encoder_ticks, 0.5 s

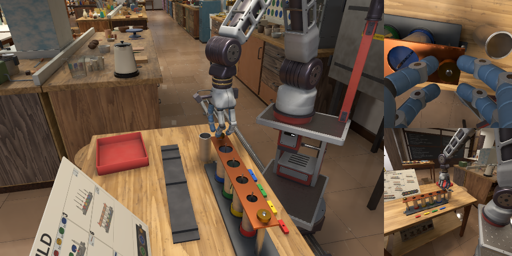R joints 16 17 119 1 44 109, 698 -123 164, 0 1 -100, -59 -81 -1, 20, tips 18 -18 147, 18 18 147, -18 18 146, -18 -18 147. Torso joints 445. Base. Camera 1343 219 572, -71 -51 -48, -57 82 -2
2231,2241,3404,2055,2550,3294,20,18,-18,147,18,18,147,-18,18,146,-18,-18,147,445,0,0,2048

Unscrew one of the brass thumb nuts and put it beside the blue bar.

2229,2256,3413,2047,2527,3324,20,18,-17,147,18,19,147,-18,18,146,-18,-18,147,445,0,0,2048
